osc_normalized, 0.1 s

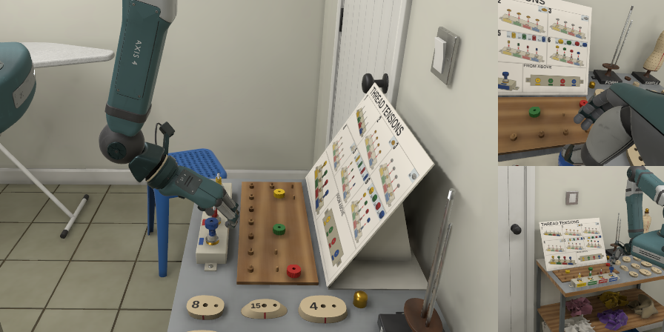R 467 -72 103, 38 32 -87, 68 -73 2, 35, tips 15 22 124, 21 72 125, 4 72 125. Camera 329 -836 615, 22 86 -46, 97 -25 0

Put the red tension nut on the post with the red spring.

[0.070, -0.063, -0.006, -0.071, 0.047, 0.059, 0.27, 0.000, 0.000, 0.000, 0.000, 0.000, 0.000, 0.000, 0.000, 0.000]
